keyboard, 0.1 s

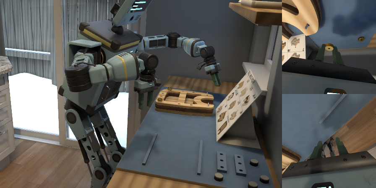R 45 482 1236, 0 100 1, -70 0 -71, 44. L 509 506 1734, 36 87 -33, 68 0 73, 25. Base. Camera 638, 2 33 94, 100 -5 0

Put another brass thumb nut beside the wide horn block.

L> a18 r2 s15 x24
